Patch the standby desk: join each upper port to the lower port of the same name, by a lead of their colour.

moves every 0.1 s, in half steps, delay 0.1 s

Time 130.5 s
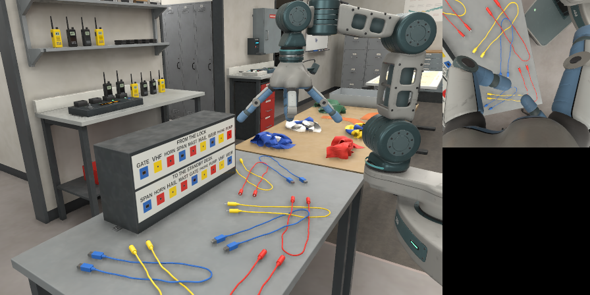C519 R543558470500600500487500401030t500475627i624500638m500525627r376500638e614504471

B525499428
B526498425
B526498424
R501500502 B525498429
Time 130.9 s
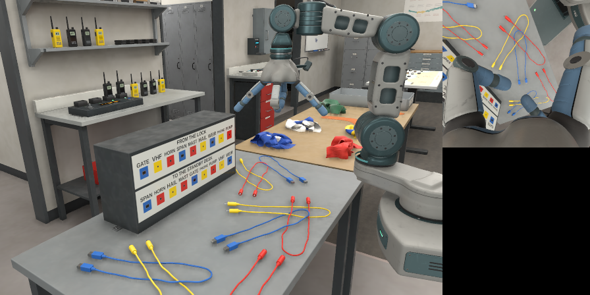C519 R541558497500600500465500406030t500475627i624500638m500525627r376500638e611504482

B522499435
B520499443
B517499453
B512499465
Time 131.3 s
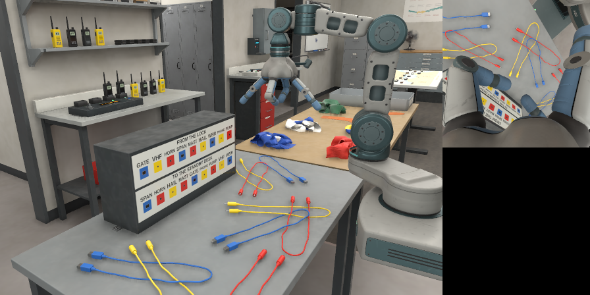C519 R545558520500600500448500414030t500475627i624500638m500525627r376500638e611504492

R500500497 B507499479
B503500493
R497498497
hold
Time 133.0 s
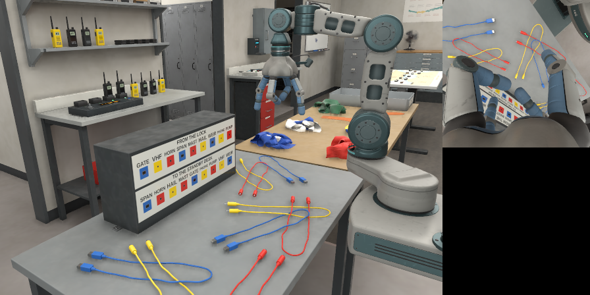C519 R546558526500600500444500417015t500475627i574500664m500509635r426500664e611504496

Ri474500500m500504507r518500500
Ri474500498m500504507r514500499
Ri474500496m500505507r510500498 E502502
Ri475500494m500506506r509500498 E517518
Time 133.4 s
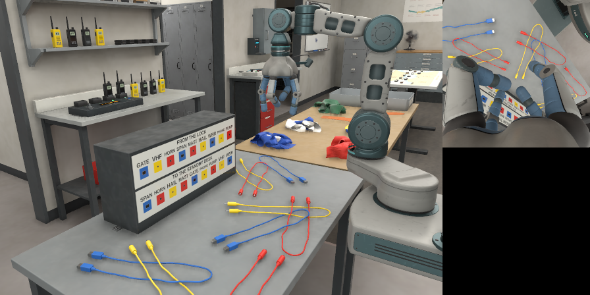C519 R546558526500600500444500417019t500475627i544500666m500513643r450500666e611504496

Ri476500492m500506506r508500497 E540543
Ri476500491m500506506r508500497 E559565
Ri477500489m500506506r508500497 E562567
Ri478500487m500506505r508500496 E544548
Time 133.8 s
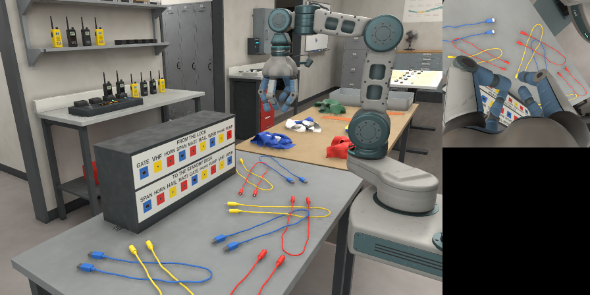C519 R546558526500600500444500417025t500475627i515500658m500520651r461500663e611504496

Ri479500486m500507505r508500496
Ri481500484r507500496
Ri485500486r504500498
Ri490500488
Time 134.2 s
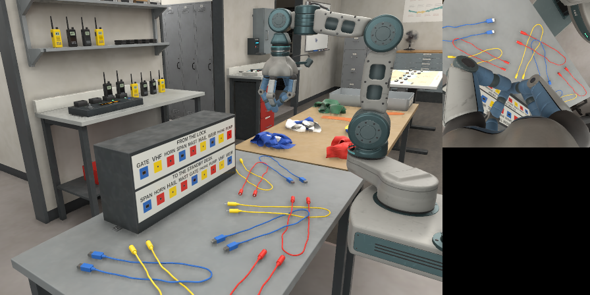C519 R546558526500600500444500417033t500475627i490500643m500527657r470500659e611504496

Ri494500490
Ri496500491
R500502500i497500492
R495514499i497500492
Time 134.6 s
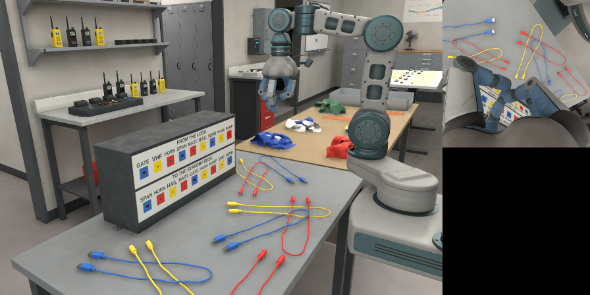C519 R546558526500600500444500417034t500475627i479500630m500528657r472500658e611504496

R489530497i498500492
R478560495i498500492
R470590493499502503500i499500492
R464604491500504504500i499500492
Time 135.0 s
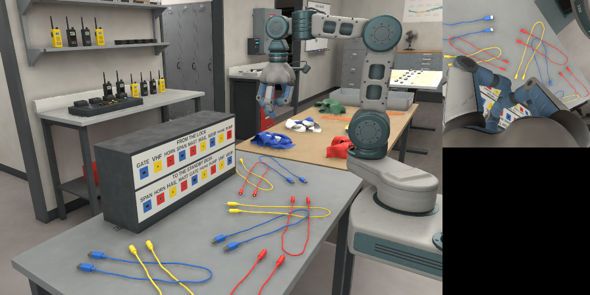C519 R544565525500600500444500417034t500475627i477500620m500528657r472500658e609504496

R462604491500504507500i499500492
R459602490499506510500i500500492
R459602490498508515500i500500492
R458596488498510520500i500500492
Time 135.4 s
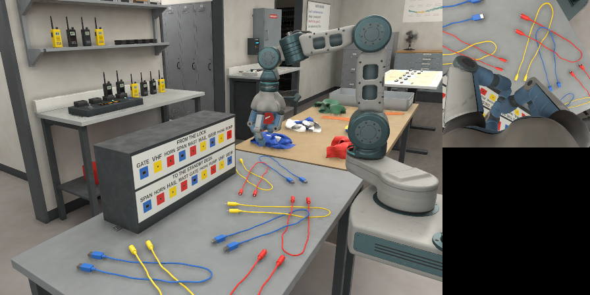C519 R535588523496600499441497419034t500475627i476500611m500528657r472500658e603504498

R457590487497514523500i501500492
R454580486499518529500i501500492
R454572486500520535500
R456566485500522538500
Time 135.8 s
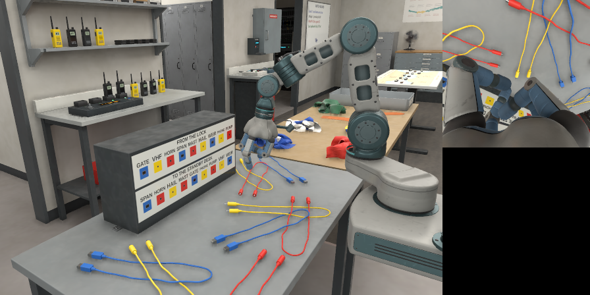C519 R525607521481598499435486425034t500475627i476500602m500528657r472500658e596505501

R456564485500522538500
R461562486502520534500
R469558488503516528500e456522513
R481546493503510520500e465524512
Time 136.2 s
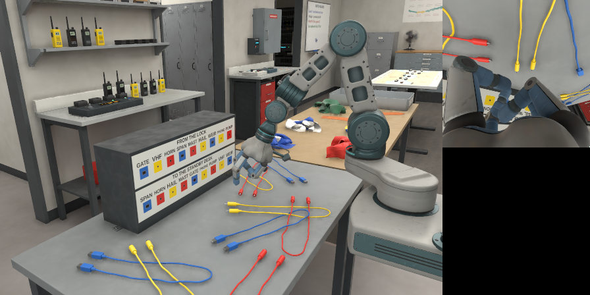C519 R516621518457590504430469436034t500475627i477500599m500528657r472500658e588507502

R492532498502506511500e475520506
R497518499
hold
R500500500
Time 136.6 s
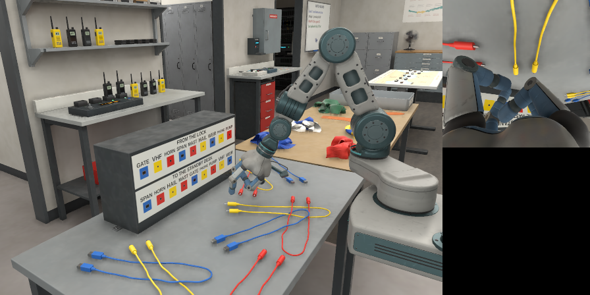C519 R513629517449586508430464439034t500475627i477500599m500528657r472500658e582511504

hold
hold
hold
hold
R500508500
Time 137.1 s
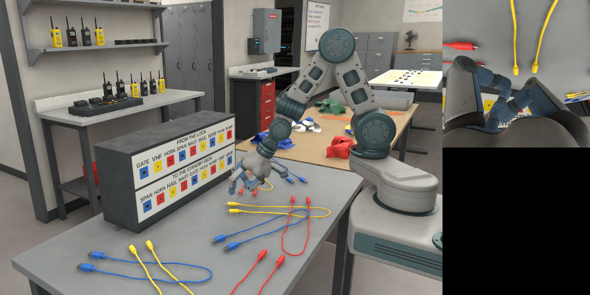C519 R513629517449586508430464439034t500475627i477500599m500528657r472500658e582511504

R500518500498498501500
R500530500
R501538502500498500500
R498538501500498500500
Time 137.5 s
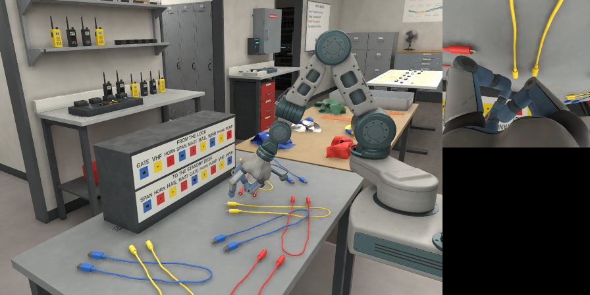C519 R513633517449586507430463438034t500475627i477500599m500528657r472500658e579513506

R498532501
R501524502
R502520499
R500514500
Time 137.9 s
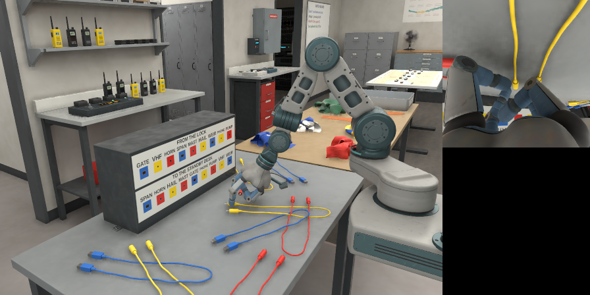C519 R513640517449586506431463438034t500475627i477500599m500528657r472500658e573517507

R500510500
R500506500
R500504500
hold
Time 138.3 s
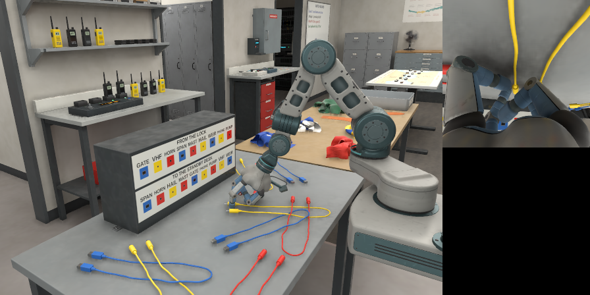C519 R513642517449586506431463438034t500475627i477500599m500528657r472500658e571519508

Rr499500499
hold
hold
R502500499
R502498499r500500501
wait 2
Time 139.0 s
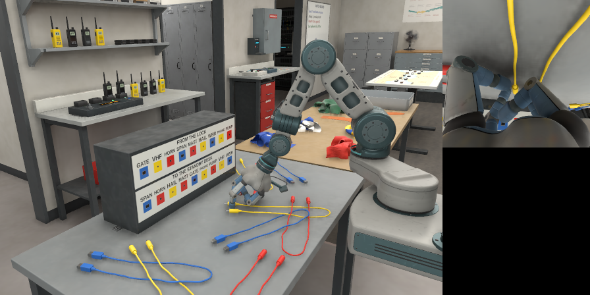C519 R513642517449586506431463438034t500475627i477500599m500529657r471500657e571519508

hold
Rm500490501r510500501
Rm500483495r518500495
Rm500482494r519500494
Rm500478489r522500489
Rm500479488r522500488
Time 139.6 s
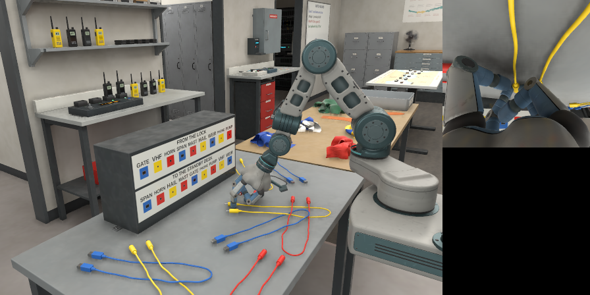C519 R512641517448585507431463438024t500475627i477500599m500518656r480500657e571518508

Rm500479488
Rm500479488
Rm500480488
hold
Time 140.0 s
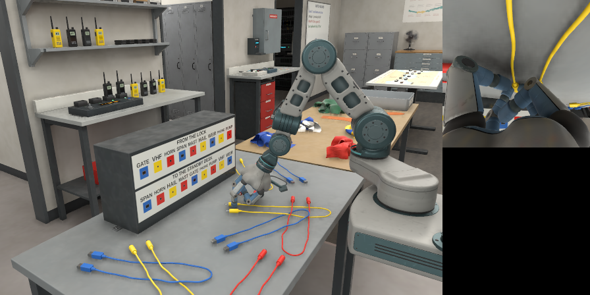C519 R512641517448585507431463438021t500475627i477500599m500516655r481500657e571518508

hold
Rm500510499r499500497
Rr490500499
Rm500510499r490500498
Rm500510498r490500499
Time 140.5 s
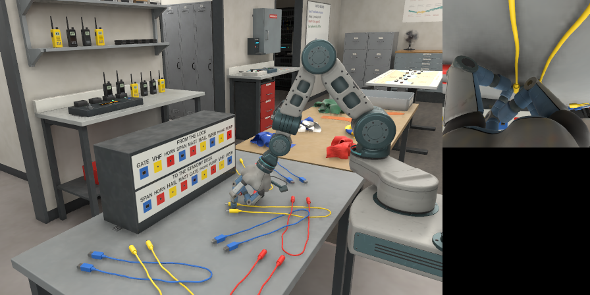C519 R513642517449586506431463438028t500475627i477500599m500523654r477500655e571519508

Rm500507501r494500501
Rm500503503r499500502
Rm500500504r501500503
Rr502500502
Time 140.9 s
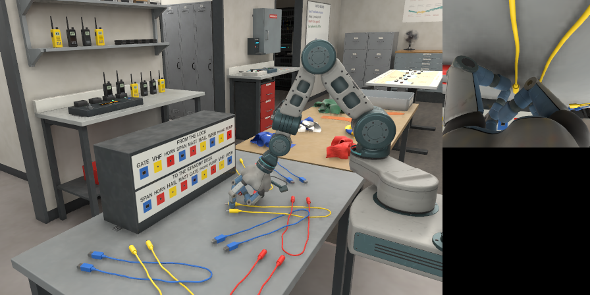C519 R513642517449586506431463438036t500475627i477500599m500530655r469500656e571519508

Rr502500501
Rm500499501
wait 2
R501498502
R504498502
hold
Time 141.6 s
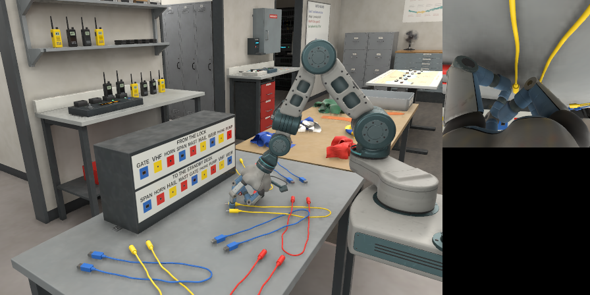C519 R513642517449586506431463438034t500475627i477500599m500529658r472500657e571518508

R501500502
hold
hold
Rm500489500r510500501
Rm500483495r517500495
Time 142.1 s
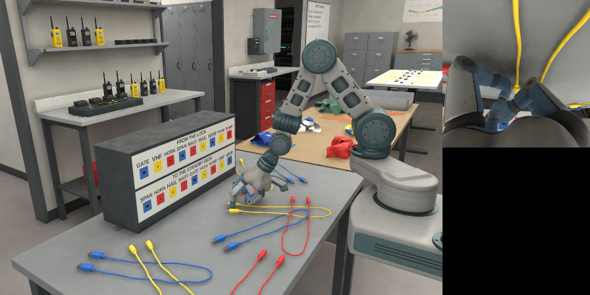C519 R513642518449586506431463438034t500475627i477500599m500529658r472500657e571518508

Rm500482494r518500494
Rm500479490r522500489
Rm500479488r521500488
Rm500479488r521500488
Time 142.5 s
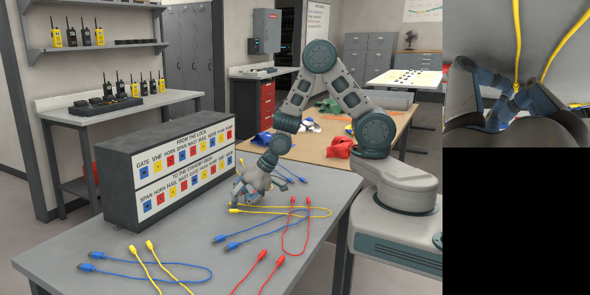C519 R513641518448585506431463438023t500475627i477500599m500518656r481500656e571518508

hold
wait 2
R500486500
R499466503500502500500
R494436509500510500500
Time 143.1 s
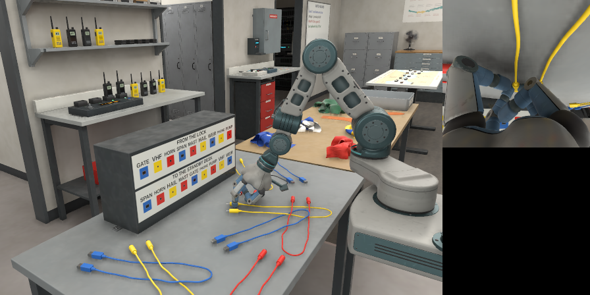C519 R513641518449586506431463438022t500475627i477500599m500517656r482500656e572518508

R486412516500518500500
R481408523502526499500
R476414529501532497500
R469424533499536498500
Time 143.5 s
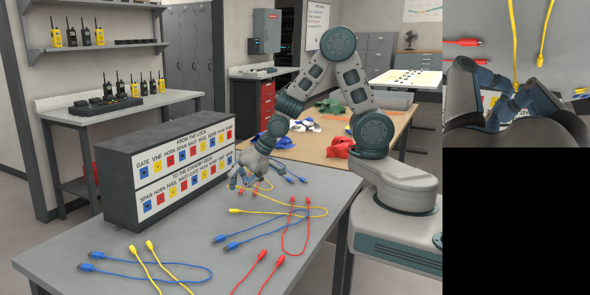C519 R511624521450586513424463447022t500475627i477500599m500517656r482500656e584509503

R466430537500538500500
R462444537502534499500
R459460537502526499500
R465480531500516500500
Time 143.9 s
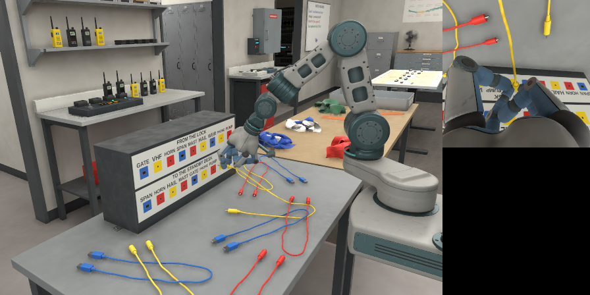C519 R504609529456586525412464468022t500475627i477500599m500517656r482500656e586507499

R475494520501508502500
R487500510
hold
hold
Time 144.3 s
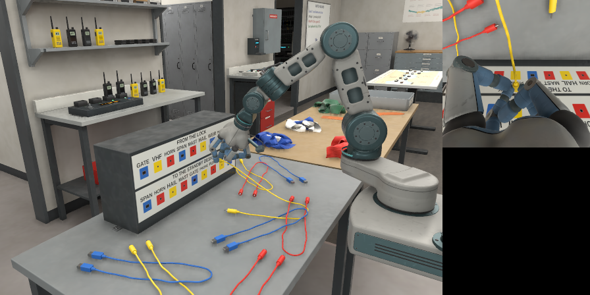C519 R499607534458586529410464475022t500475627i477500599m500517656r482500656e581508499

hold
hold
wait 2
R500510500
R498524501500502500500
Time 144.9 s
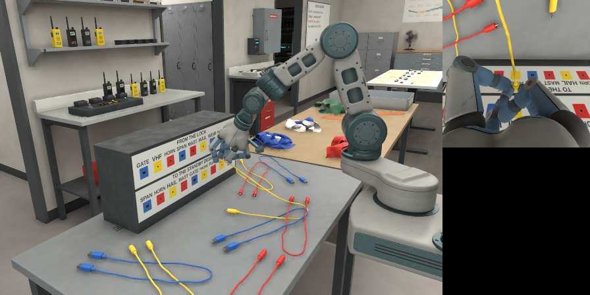C519 R498607534457586529410464475022t500475627i477500599m500517656r482500656e581508499

R495546503
R493562504499504498500
R494562506
R493550507500502500500
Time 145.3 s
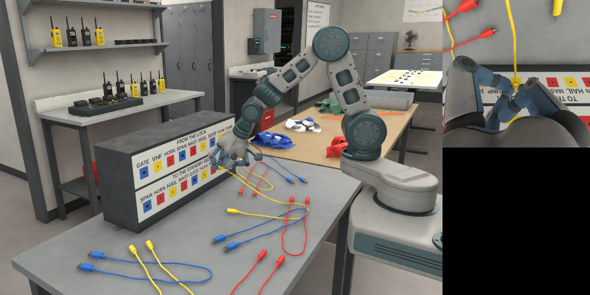C519 R498616534458586529410464477022t500475627i477500599m500517656r482500656e575510500

R487532510
R482516513
R481506514
R481500511
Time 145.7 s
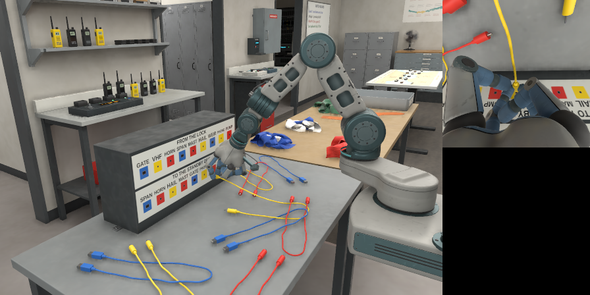C519 R495624536459586530409464478022t500475627i477500599m500517656r482500656e568514502

R485498509
R488498507
R493500504
hold
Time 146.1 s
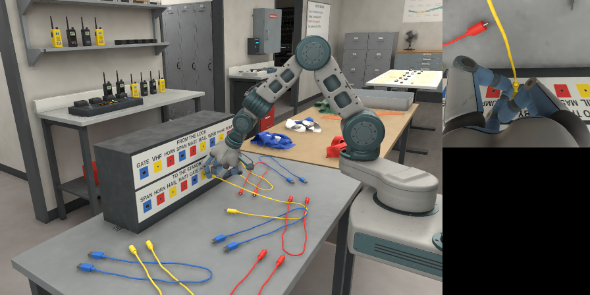C519 R492624539459586530409464478022t500475627i477500599m500517656r482500656e565516503

hold
hold
hold
hold
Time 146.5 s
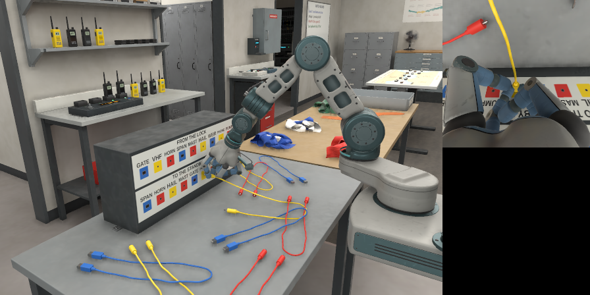C519 R491624539459586530409464478022t500475627i477500599m500517656r482500656e565516504

R496500505
R493500507
R490500506
R488498507
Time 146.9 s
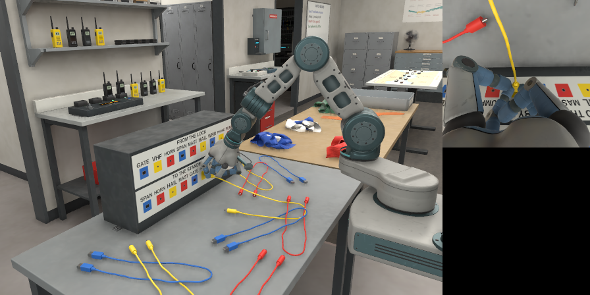C519 R490624539459586529409464478022t500475627i477500599m500517655r482500656e565516504

R486500508
R486498508
hold
R490500506
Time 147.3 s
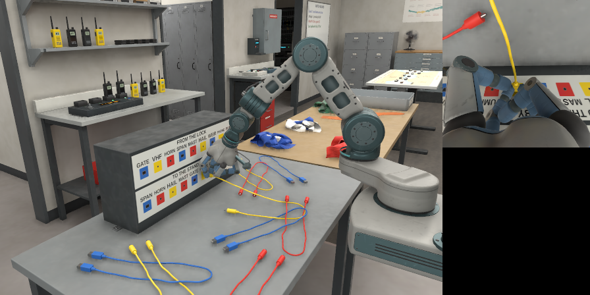C519 R489624540459586529409465478022t500475627i477500599m500516655r482500656e564517504

hold
hold
R493500504
R497500502
R498500501
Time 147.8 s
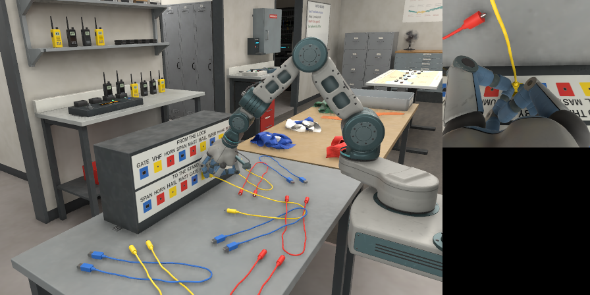C519 R489624540459586529409465478022t500475627i477500599m500516655r482500656e564517504

R502500499
hold
hold
Rm500500497r499500498
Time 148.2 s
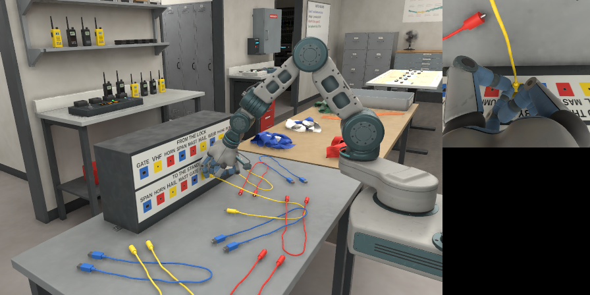C519 R489624540459586530409464478022t500475627i477500599m500517655r482500656e564516504

Rm500510499r490500499
hold
Rm500510498r490500498
Rm500509501r493500501
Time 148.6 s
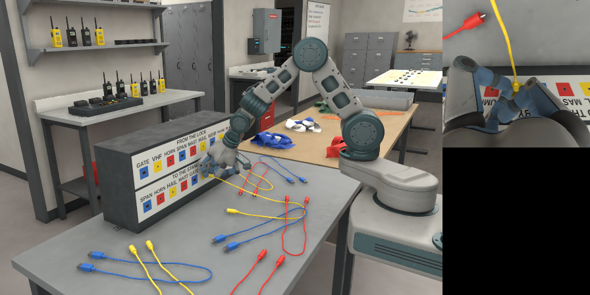C519 R489624540459586530409464478028t500475627i477500599m500523654r476500655e564516504

Rm500504502r497500502
Rm500501503r500500503
Rm500499503r502500502
hold
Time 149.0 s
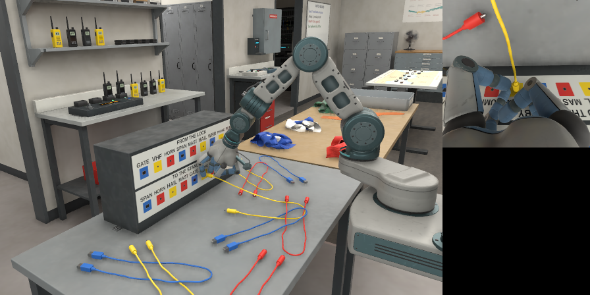C519 R489624540459586530409464478035t500475627i477500599m500530656r470500656e564516504

Rm500499501
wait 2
R503500498
R507502493
R514506489500498500500
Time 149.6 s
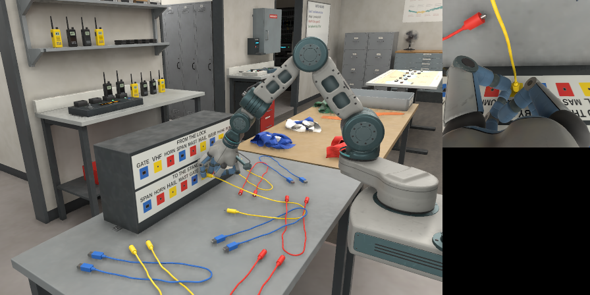C519 R490624540459586530409464478034t500475627i477500599m500529657r471500657e564516504

R519508486
R517506490499498498500
R510504494
R502502496500498500500
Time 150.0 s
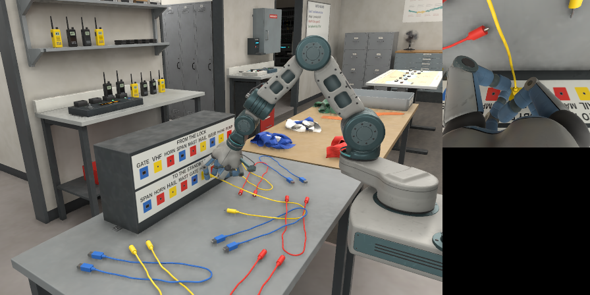C519 R493625537459586529409464477034t500475627i477500599m500528657r471500657e566515503

hold
hold
hold
Rm500490501r510500501
Rm500483495r516500496
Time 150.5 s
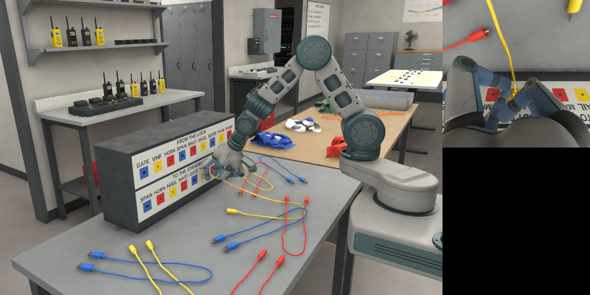C519 R493626537458586529410464476034t500475627i477500599m500528657r472500657e566515503

Rm500482494r517500495
Rm500481492r520500490
Rm500483492r520500488
R502500499m500482491r521500487
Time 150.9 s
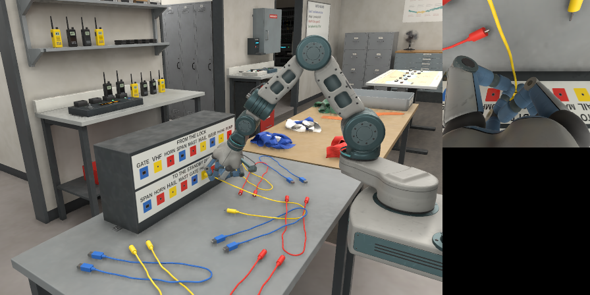C519 R493626537458586529410464476019t500475627i477500599m500514654r485500655e566515503

hold
hold
hold
R499500498
R496500500
